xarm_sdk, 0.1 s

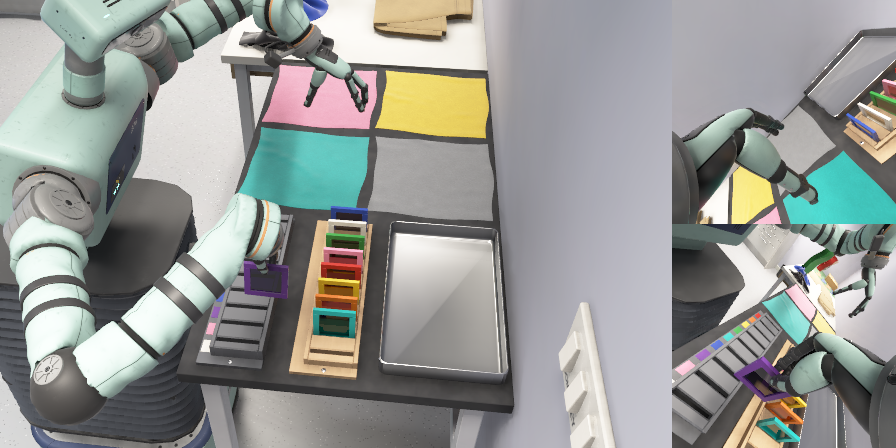R 431 -210 164, 1 -1 -100, 1 100 -1, 1, tips 13 32 104, 19 45 106, 3 46 105. L 500 136 233, 0 0 -100, -100 0 0, 81, tips 13 10 103, 18 -89 104, 3 -90 105. Base. Camera 627 -935 973, -8 71 -70, 99 11 0
right.set_servo_cartesian([430.7, -210.0, 164.3, -179.6, 0.4, 179.7])
right.set_gripper_position(9)
right.move_thumb(12.9, 32.2, 104.3)
right.move_index(18.6, 45.2, 105.5)
right.move_middle(3.2, 46.2, 105.4)
left.set_servo_cartesian([500.0, 136.3, 232.6, 179.8, 0.0, -89.9])
left.set_gripper_position(850)
left.move_thumb(12.7, 10.3, 103.3)
left.move_index(17.8, -89.0, 104.3)
left.move_middle(3.4, -89.5, 105.2)
base.move(0.0, 0.0, 0.0)

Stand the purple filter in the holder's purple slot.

right.set_servo_cartesian([397.5, -193.9, 151.9, -179.9, -0.1, 179.8])
right.set_gripper_position(0)
right.move_thumb(14.7, 49.4, 97.3)
right.move_index(16.6, 34.8, 100.9)
right.move_middle(3.5, 41.4, 103.2)
left.set_servo_cartesian([499.7, 136.4, 232.7, 179.9, 0.1, -89.9])
base.move(0.2, 0.0, 0.0)
